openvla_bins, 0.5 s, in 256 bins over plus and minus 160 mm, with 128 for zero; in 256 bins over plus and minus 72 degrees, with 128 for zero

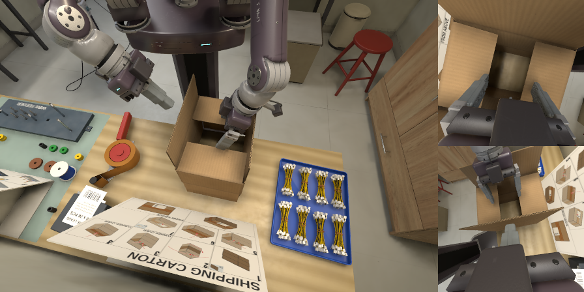R -129 -106 491, 60 47 65, -21 87 -44, 0. L 15 -45 572, -36 41 84, 15 -86 48, 94. Base. Camera 680, -1 -48 -88

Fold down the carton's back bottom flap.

162 144 133 128 125 128 0 128 128 128 128 128 128 255 128 128 128
